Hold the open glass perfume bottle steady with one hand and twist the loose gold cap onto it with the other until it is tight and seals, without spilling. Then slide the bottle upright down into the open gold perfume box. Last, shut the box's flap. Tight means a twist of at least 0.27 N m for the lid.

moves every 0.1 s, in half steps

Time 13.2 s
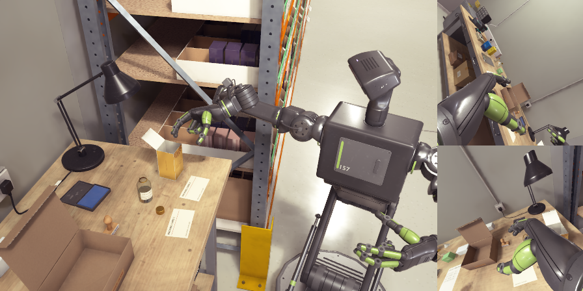C537 R472684510452549427418505557078t515500624i524593626m506593625r490540566l478539559e504699594 L585679408418491556557494582096t515512623i524395624m506394625r490460566l478461560e673743432

R441560516516526489500
R450552517513522489500
R461542514511518490500
R468536514510516492500
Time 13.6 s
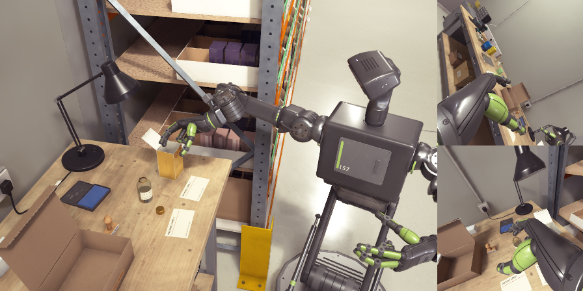C537 R459698514445561443430505572078t515500624i524593626m506593625r490540566l478539559e505696594 L585679408418491556557494582096t515512623i524395624m506394625r490460566l478461560e673743432

R471532513509514493500
R464540513510516492500
R452554518512520488500
R445568521514524488500
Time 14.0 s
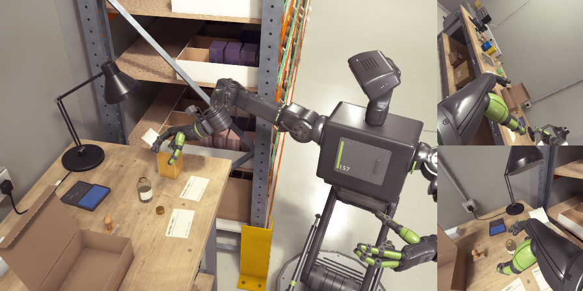C537 R450709518443570456441503581078t515500624i524593626m506593625r490540566l478539559e505691592 L585679409418491556557494582096t515512623i524395624m506394625r490460566l478461560e673743432

R443572522515526486500
R449568519513522489500
R459560515509514493500
R469552512
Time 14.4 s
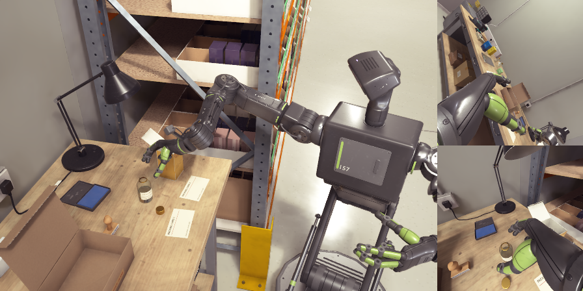C537 R439724522443577470453500588078t515500624i524593626m506593625r490540566l478539559e504684586 L585679408418491556557494582096t515512623i524395624m506394625r490460566l478461560e673743432

R480540509
R491524507 L503498502
hold
hold
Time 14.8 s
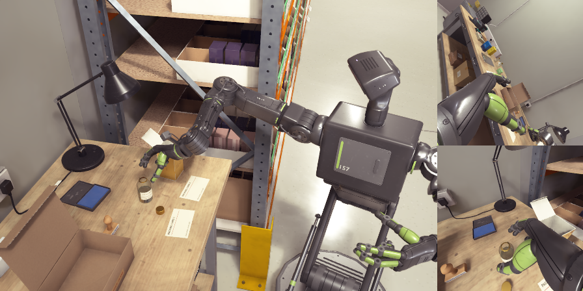C537 R436729523443576470453500588078t515500624i524593626m506593625r490540566l478539559e503686586 L585679409418491556557494582096t515512623i524395624m506394625r490460566l478461560e674743432

R504496500
hold
hold
R505496503
R506494501
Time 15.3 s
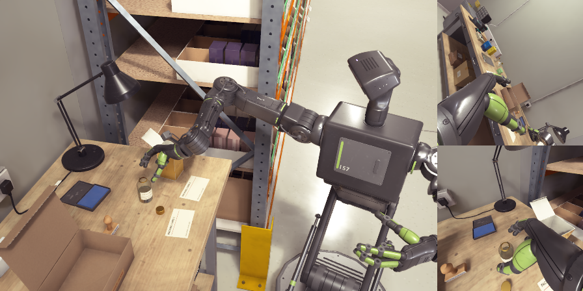C537 R437729523443576470453500588078t515500624i524593626m506593625r490540566l478539559e503687586 L584679409418491556557494582096t515512623i524395624m506394625r490460566l478461560e673743432

R504494500500502500500
hold
R502496501500500500500
R502500501t500506500i500496500m500495500
